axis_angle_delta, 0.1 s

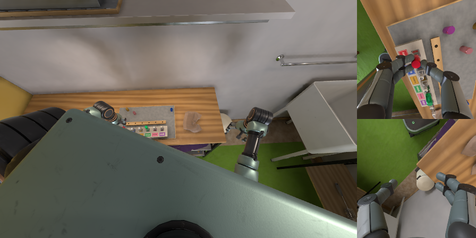R 453 -206 163, 0 0 -100, 32 95 0, 80, tips 0 -49 146, 12 48 146, -12 48 146. L 251 474 104, 0 0 -100, 100 10 0, 12, tips 0 16 145, 12 -13 147, -12 -12 146. Base. Head 22 64. Camera 108 23 865, 40 16 -90, 37 -93 0

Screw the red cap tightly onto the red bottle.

right position: 0.0 0.0 0.0; gripper: 8.0; thumb: 0.0 0.0 0.0; index: 0.0 0.0 0.0; middle: 0.0 0.0 0.0
left position: 0.0 0.1 -0.1; rotation: 0.00 0.00 1.00 26.8; gripper: 1.9; thumb: 0.0 0.5 0.0; index: 0.0 -0.6 0.0; middle: 0.0 -0.6 0.0
base: 0.0 0.0 0.0
head: -0.1 0.0
